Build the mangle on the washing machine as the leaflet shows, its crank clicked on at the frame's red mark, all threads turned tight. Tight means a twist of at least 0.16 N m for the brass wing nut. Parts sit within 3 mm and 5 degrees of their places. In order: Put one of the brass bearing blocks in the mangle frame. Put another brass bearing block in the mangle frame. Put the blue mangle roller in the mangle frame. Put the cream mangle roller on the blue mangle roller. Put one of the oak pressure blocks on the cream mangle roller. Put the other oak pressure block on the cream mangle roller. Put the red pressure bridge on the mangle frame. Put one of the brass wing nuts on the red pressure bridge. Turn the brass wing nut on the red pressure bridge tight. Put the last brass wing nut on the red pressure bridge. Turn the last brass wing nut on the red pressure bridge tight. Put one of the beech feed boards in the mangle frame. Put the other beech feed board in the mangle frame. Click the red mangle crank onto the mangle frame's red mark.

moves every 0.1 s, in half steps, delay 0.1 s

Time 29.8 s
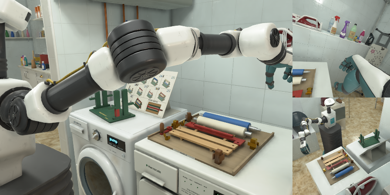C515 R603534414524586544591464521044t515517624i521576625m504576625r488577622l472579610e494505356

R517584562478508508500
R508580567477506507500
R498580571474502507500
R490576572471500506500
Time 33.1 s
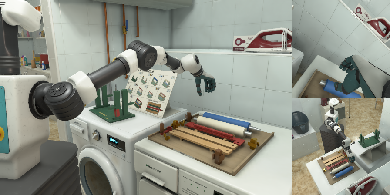C515 R579570536514598511577482562044t515517624i521576625m504576625r488577622l472579610e494513461

R518518416476500487500
R519520409474502486500
R521524402471502484500
R525522400471502483500
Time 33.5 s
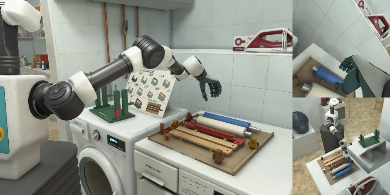C515 R583575520522597495576486563044t515517624i521576625m504576625r488577622l472579610e501510446

R525522400471502483500
R526524398469502483500
R526524398469502483500
R527524400469502483500
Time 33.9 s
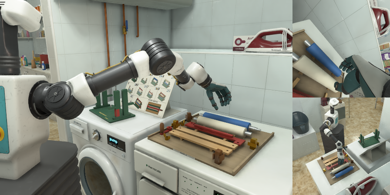C515 R590580498534591474576490564044t515517624i521576625m504576625r488577622l472579610e509514430

R526524398469502483500
R526524398469502483500
R527526400471502484500
R528526397471502483500
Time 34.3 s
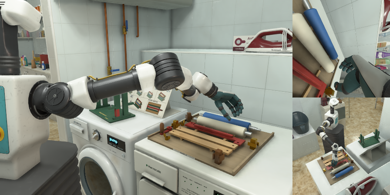C515 R597586476544578454576496565044t515517624i521576625m504576625r488577622l472579610e515526415

R523520414474502486500
R511510452
R499498485495500498500
hold
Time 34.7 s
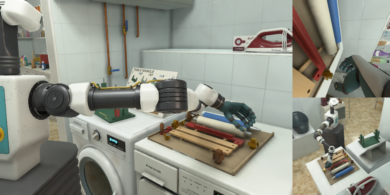C515 R602591459549565442576500564044t515517624i521576625m504576625r488577622l472579610e516541404

hold
hold
hold
R496492495
